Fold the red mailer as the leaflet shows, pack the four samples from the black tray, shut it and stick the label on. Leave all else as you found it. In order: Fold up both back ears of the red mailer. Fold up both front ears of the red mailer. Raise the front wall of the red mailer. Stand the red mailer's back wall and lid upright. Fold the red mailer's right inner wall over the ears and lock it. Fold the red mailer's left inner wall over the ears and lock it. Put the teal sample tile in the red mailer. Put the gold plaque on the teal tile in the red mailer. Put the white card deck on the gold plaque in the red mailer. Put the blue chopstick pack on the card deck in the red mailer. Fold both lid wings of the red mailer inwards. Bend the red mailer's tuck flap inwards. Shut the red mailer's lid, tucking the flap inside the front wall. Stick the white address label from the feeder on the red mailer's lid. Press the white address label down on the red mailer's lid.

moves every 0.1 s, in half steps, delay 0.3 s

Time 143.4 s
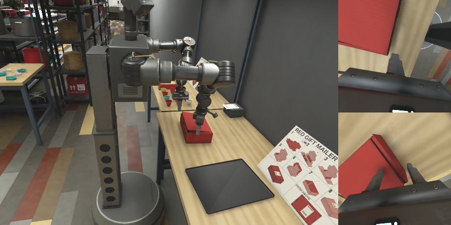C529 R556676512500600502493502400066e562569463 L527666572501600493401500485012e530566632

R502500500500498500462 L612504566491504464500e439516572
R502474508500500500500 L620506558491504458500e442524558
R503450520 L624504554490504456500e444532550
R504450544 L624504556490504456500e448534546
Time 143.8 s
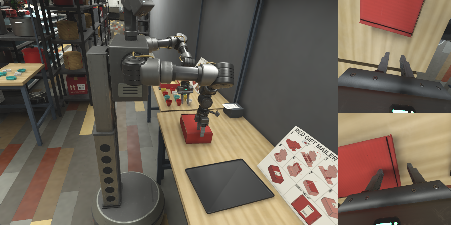C529 R558678512500600500516500401066e562569465 L544666590515598489402514486030e517567651

R504468560 L620504556490504456500e455538536
R504484546 L622502556488504456500e465544523
R503496518 L622504556488502456500e476548513
L622500554488502456500
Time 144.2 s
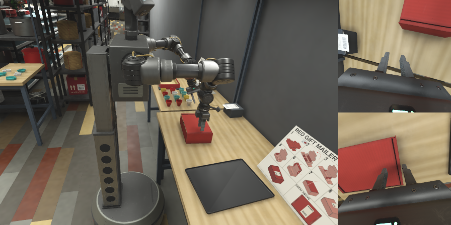C529 R558670518500600500516500401028e561563471 L568667602542589481409540488030e507573659

L620500546490504456500
L619510534491504460500
L611522520491504468500
L572520507493502480500
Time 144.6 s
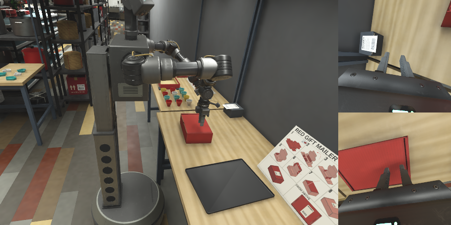C529 R559669523500600500516500401028e561563473 L593667614566571474425564485030e504584660

L528508497
hold
hold
hold
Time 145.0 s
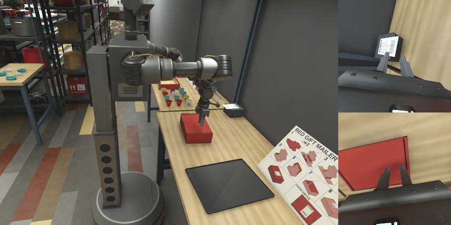C529 R559669523500600500516500401028e561563473 L611671619577556469437576484030e509594653

hold
L502502498
L502502496
hold
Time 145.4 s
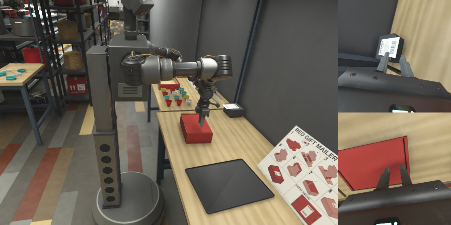C529 R559669523501600500516500401028e561563473 L611670618577556469438577483030e509594653

hold
hold
hold
L526516487500502500500
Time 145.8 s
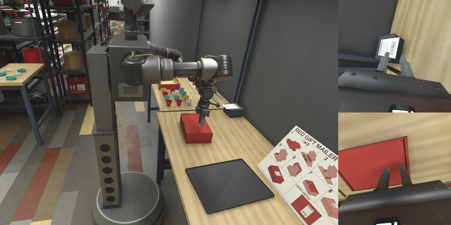C529 R559669522500600500516500401028e561563473 L612671618577556469438577483030e509594653

L551532478e546528442
L559538472
L547532480
L530522487
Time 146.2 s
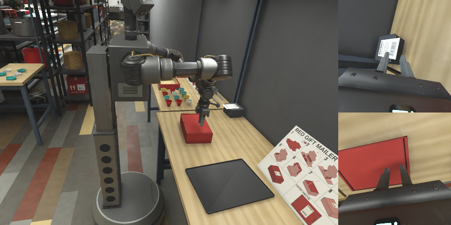C529 R559669523501600500516500401028e561563473 L616674615577555468438577483030e513597647

L516510495
L508498500
L506488500
L506482500
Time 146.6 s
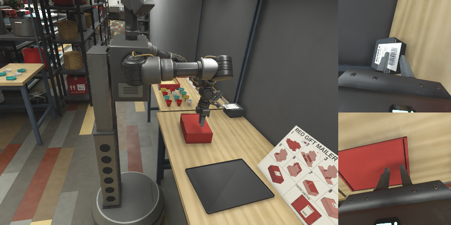C529 R559669522500600500516500401028e561563473 L624679612577556468438576484030e519602638

L506482500
L506486500
hold
hold
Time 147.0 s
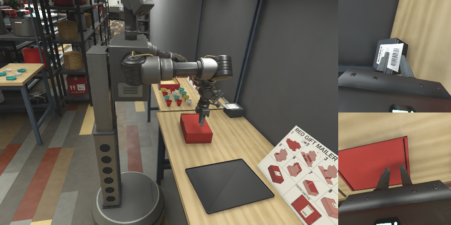C529 R559669523500600500516500401028e561563473 L624676613577556468438576484030e519600639

L502502500500500500470
hold
hold
hold
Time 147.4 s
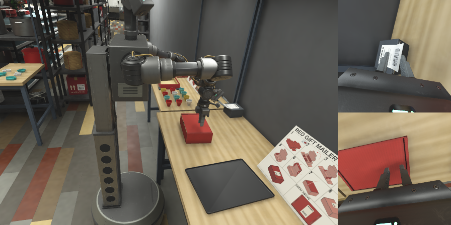C529 R559669523500600500516500401028e561563473 L625675613577556468438576483030e519600639

hold
hold
L504502498
L504492498
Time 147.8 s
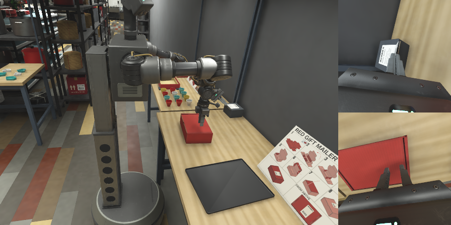C529 R559669522501600500516500401028e561563473 L624674613577556468438577483000e519600639

L504472498
L504436498
L500408496
L488400488e489424542
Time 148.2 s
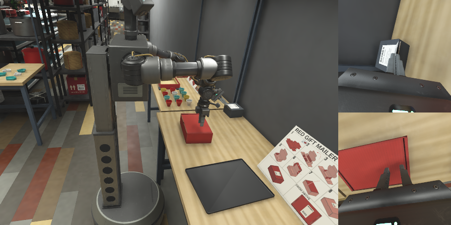C529 R559669523500600500516500401028e561563473 L625672613577556468437576483000e519598640

L475408475
L454444452
L436476432500502500500
L427498421
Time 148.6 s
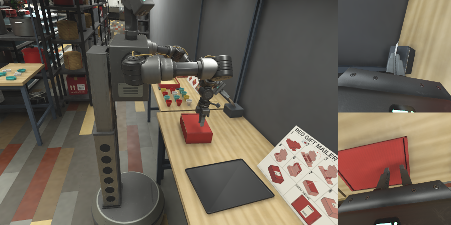C529 R559669522500600500515500401028e561563473 L623654610577556468438577484000e517584648

L425502419500504500500e488496514
L423504419500506500500
L427502419500506500500
L425504419500506500500
